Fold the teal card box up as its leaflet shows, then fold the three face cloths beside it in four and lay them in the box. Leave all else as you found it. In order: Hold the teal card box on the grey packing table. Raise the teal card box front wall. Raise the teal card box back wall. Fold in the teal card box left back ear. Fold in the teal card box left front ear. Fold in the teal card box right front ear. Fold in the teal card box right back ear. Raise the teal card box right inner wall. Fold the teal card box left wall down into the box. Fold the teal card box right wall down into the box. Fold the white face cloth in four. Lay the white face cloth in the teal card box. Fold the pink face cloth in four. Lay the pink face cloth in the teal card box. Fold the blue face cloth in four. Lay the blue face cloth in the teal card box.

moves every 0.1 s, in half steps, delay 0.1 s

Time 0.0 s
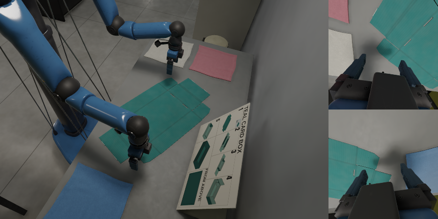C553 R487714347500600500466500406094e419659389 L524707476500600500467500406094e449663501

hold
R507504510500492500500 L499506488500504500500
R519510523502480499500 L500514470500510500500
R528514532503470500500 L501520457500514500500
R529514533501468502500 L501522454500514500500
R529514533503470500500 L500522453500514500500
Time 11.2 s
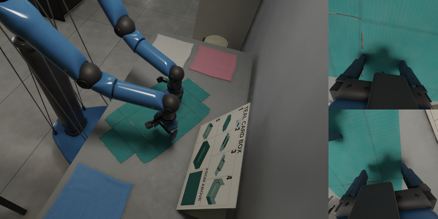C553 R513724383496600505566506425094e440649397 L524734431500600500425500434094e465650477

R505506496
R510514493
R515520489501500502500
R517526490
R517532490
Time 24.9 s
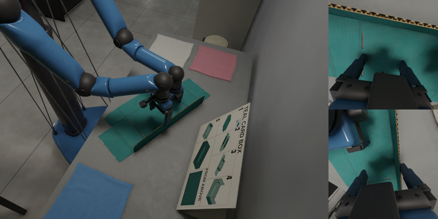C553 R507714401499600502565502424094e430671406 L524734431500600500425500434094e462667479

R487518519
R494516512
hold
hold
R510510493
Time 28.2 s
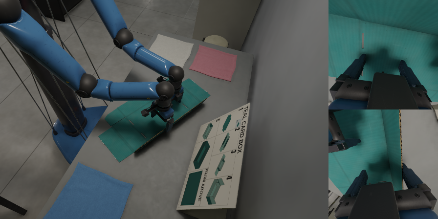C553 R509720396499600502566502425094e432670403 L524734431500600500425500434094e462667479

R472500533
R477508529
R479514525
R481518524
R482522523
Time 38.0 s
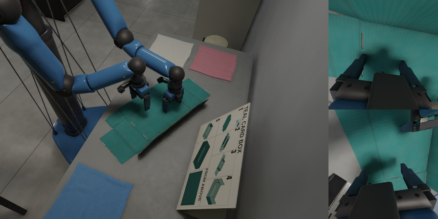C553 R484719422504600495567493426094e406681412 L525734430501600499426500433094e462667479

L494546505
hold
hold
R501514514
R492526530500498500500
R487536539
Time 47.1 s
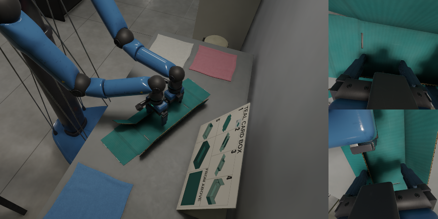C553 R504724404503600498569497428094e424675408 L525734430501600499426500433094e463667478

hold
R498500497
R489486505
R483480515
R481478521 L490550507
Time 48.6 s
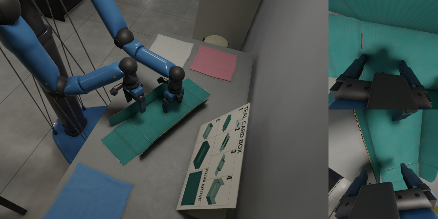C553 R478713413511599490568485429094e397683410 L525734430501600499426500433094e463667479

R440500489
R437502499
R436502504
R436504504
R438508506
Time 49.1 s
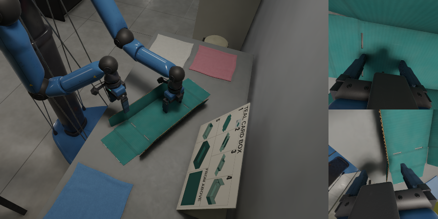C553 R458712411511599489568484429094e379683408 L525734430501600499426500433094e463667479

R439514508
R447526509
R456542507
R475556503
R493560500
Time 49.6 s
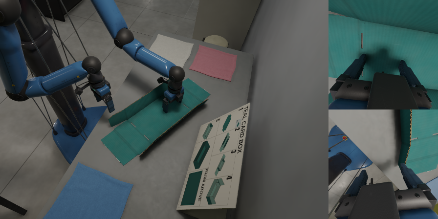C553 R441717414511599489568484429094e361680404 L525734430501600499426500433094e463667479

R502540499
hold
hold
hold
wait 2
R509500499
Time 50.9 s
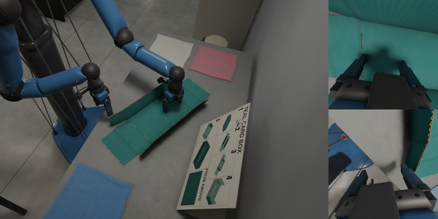C553 R440725415511599489568485429094e357679403 L525734430501600499426500433094e463667479

R525516479
R542506466
R549502462
R551502465
R554502473
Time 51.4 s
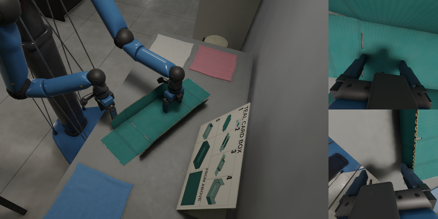C553 R447727408511599490569485429094e362680407 L525734430501600499426500433094e463667479

R558502477
R559502486
R558502497
R555502507
R556504516
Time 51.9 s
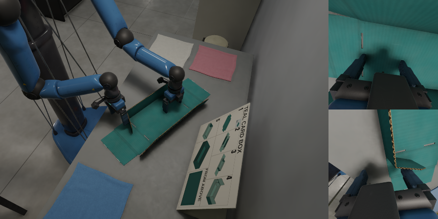C553 R461727405511599489568485429094e375683409 L525734430501600499426500433094e463667479

R547504527
R539502536500498500497
R530502540 L490548507
R522504541
R520504535
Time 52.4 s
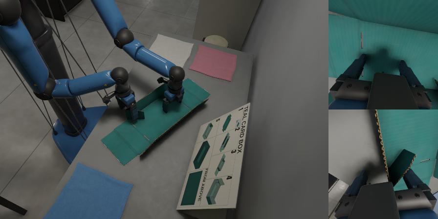C553 R470727413511599489569484429094e386683409 L525734430501600499426500433094e463667479

R519502526
R515496514501500502497
R515490504
R515492497501500502497
R514500492
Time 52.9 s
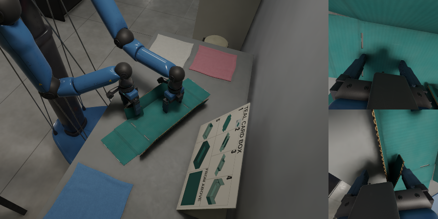C553 R473725418511599489569484429085e390683410 L525734430501600499426500433094e463667479

R513504491500500500497
R515504489
R513504491500500500497
R512504493
R509504496501500502497
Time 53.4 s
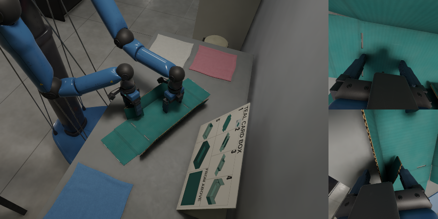C553 R475725416511599489568484429079e392683410 L525734430501600499426500433094e463667479

hold
R506502498498500501497
hold
R504504499501500502497
hold
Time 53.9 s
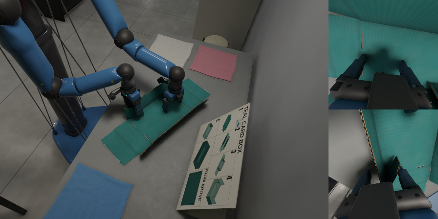C553 R476725416511599488568484429070e393683410 L525734430501600499426500433094e463667479

R506504498500500500497
hold
R506502498501500502497
hold
R506504498500500500497
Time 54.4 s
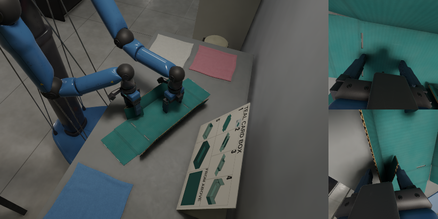C553 R476725416511599489568485429065e393683410 L525734430501600499426500433094e463667479

hold
R504504499501500502497
hold
R507504500500500503497
hold
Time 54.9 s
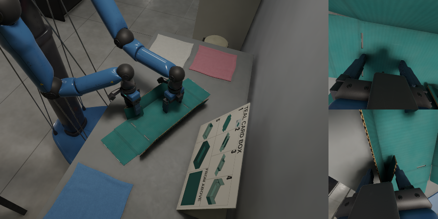C553 R475725416511599489568485429056e392683410 L525734430501600499426500433094e463667479

R506502498500498500497
hold
R506504498500500500497
hold
R506504498501500502497
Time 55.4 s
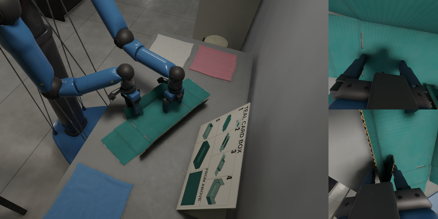C553 R476725416511599489569484429050e393683410 L525734430501600499426500433094e463667479

hold
R506502498501500502497
hold
R504504499500500500497
hold
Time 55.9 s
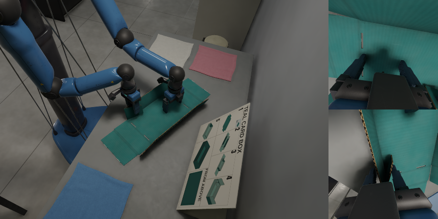C553 R476725416511599489569485429041e393683410 L525734430501600499426500433094e463667479

R506504498500500500497
hold
R506502498500500503497
hold
R507504500501500502497
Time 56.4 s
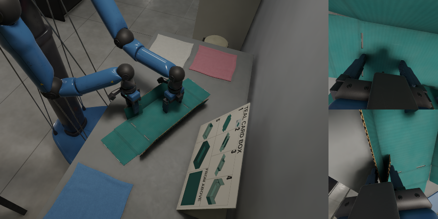C553 R476725416511599489569484429035e393683410 L525734430501600499426500433094e463667479

hold
R506504498500500500497
hold
R504502499501500502497
hold
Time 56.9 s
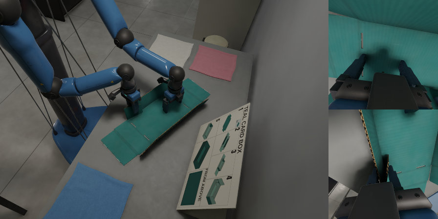C553 R476725416511599489569484429027e393683410 L525734430501600499426500433094e463667479

R506504498500500500497
R506504498500500500488
hold
R506504498501500502497
hold
R504504499
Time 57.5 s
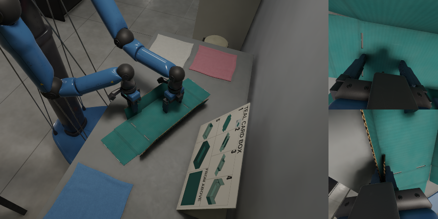C553 R476725416511599489568484429016e393683410 L525734430501600499426500433094e463667479

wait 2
R504504499501500502540
R504504499501500502540
R504504499500498503540
R506502498500498503540
R506502498500500500540
R506504498500500500540
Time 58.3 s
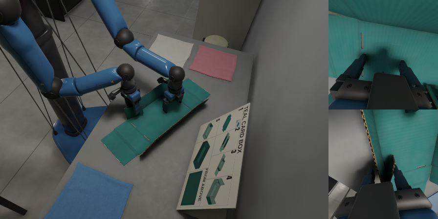C553 R476725416511599489569484429056e393683410 L525734430501600499426500433094e463667479

R506504498501500502538
hold
hold
hold
hold
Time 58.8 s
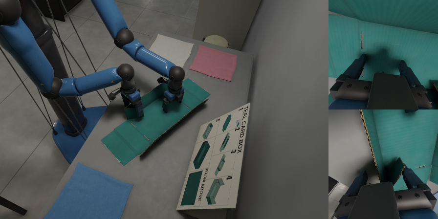C553 R476725416511599489569485429094e393683410 L525734430501600499426500433094e463667479

hold
R507502500
R506500501
R504496499
R504490499
R503480500
R502468503
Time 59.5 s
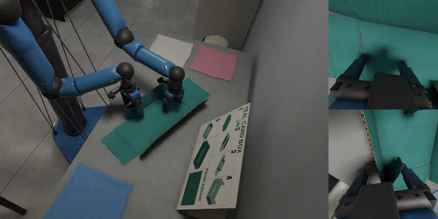C553 R475723416511599489569485429094e393683410 L525734430501600499426500433094e463667479

R502460503
R501454504
R505456494
R524464468
R540476443502500503500
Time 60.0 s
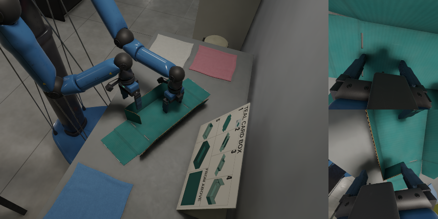C553 R475711416511599489569484429094e395683411 L525734430501600499426500433094e463667479

R545490430
R544500425502500503500
R543504424502500503500
R545504423502500503500
R545502423502500503500
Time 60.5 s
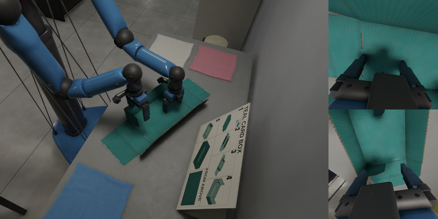C553 R485708397509599492569488429094e406681408 L525734430501600499426500433094e463667479

R545502423502500503500
R543504424502500503500
R542506422502502503500
R539506422504502505500
R537506421504500505500
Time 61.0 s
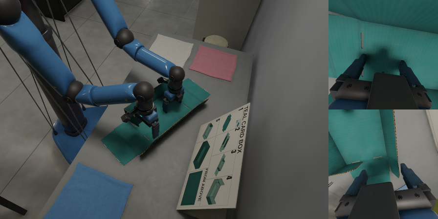C553 R495708376506600495569493428094e419676400 L525734430501600499426500433094e463667479

R537508421504500505500
R535508420505500506500
R535508420505500506500
R537516426504500505500
R539530434
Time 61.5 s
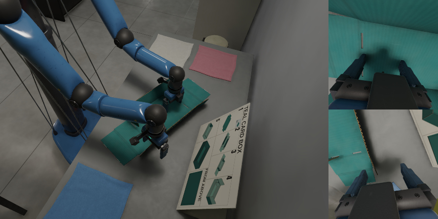C553 R503709354500600500569500428094e431668388 L525734430501600499426500433094e463667479

R534546448
R522566469
R513566488
R508540497
hold
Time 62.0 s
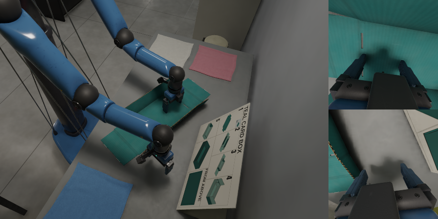C553 R508722344500600500569500428094e438661381 L525734430501600499426500433094e463667479

hold
hold
hold
hold
R506508498
hold
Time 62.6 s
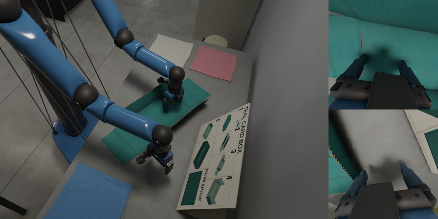C553 R508723345500600500569500428094e438661381 L525734430501600499426500433094e463667479

hold
hold
R506514501
R501522504
R487520519
R475510533
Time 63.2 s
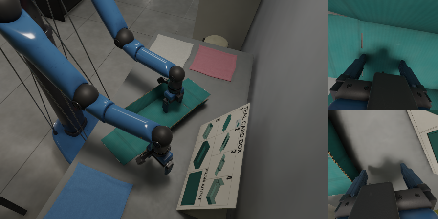C553 R507725346500600500569500428094e436663383 L525734430501600499426500433094e463667479

R469506542
R473504544501500502500
R477506547
R484506549
R495506551
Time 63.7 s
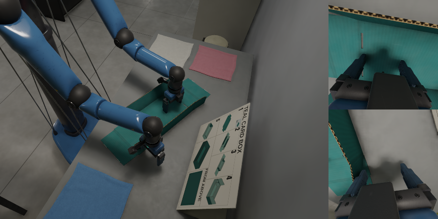C553 R499725356500600500570500428094e427671390 L525734430501600499426500433094e463667479

R506506552
R517508560
R529512560 L491546502
R539510546
R545504531500502500460
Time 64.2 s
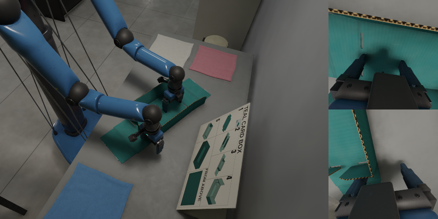C553 R499726370500600500570500429094e425673395 L525734431501600499425500434093e463667479

R547504520500502500460
R547504513500502500460
R543504511
R534504510
R521504509
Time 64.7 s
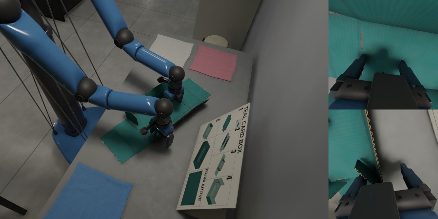C553 R510725377500600500569500428094e434668396 L525734431501600499425500434093e462667479

R511504509
R503506508
R499506506501500502460
R496506505501500502460
R496506505
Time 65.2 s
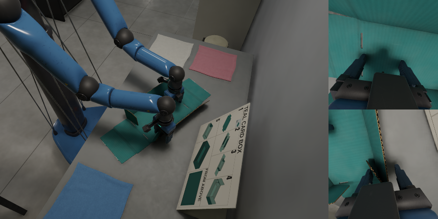C553 R511725379500600500569500428055e435668397 L525734431501600499425500434093e462667479

R498506507
R499506506
R501506502
hold
hold
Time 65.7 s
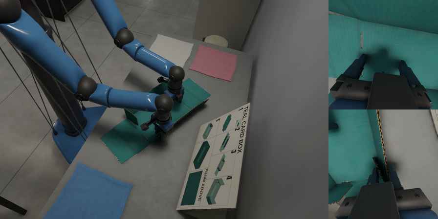C553 R510725381500600500569500428030e432669398 L525734431501600499425500434093e462667479

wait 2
R506506498500500500540
R506506498500500500540
R506506498501500502540
R506506498501500502540
R506504498498500501540
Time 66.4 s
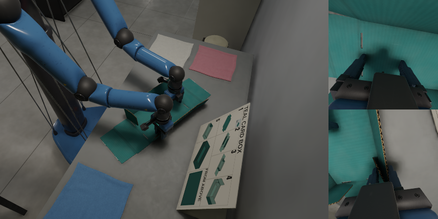C553 R509725381500600501569500428030e432669398 L525734431501600499425500434093e462667479

R506504498498500501540
R506506498500500500535
hold
hold
hold
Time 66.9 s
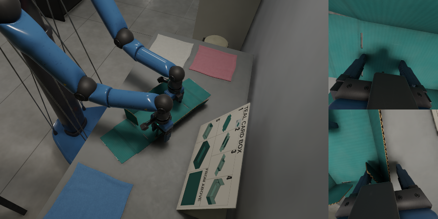C553 R509726381500600500569500428074e432669399 L525734431501600499425500434093e462667479

hold
hold
R506504498
R506502498
R506498498
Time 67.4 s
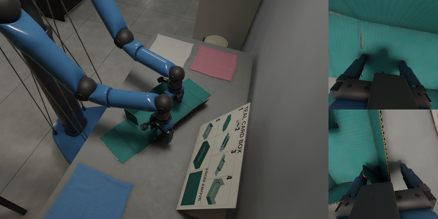C553 R509725381500600500569500428094e432669399 L525734431501600499425500434093e462667479

R506492498
R506486498
R508474497
R508464497
R506456498
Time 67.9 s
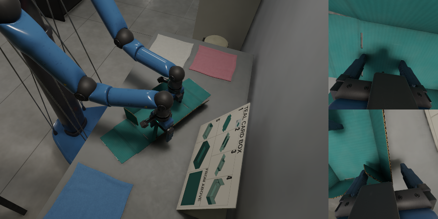C553 R509719381501600500569499428094e432669399 L525734431501600499425500434093e462667479

R504456499
R506466501496514498500
R502478503492528493500
R495492511495534494500
R495500516499536496500
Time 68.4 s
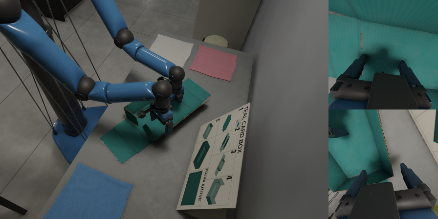C553 R508709383504600496559494419094e432670400 L525734431501600500425500434093e462667479

R494504519502536499500
R493506520502536499500
R491508521502536499500
R491508521503536500500
R494506522503536500500
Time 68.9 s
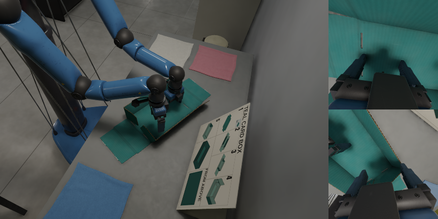C553 R505709389506600495527494404094e427673403 L525734431501600499425500434093e462667479

R491506521503536500500
R491506521502538499500
R494506522502538499500
R494508522503536500500
R491508521503536500500
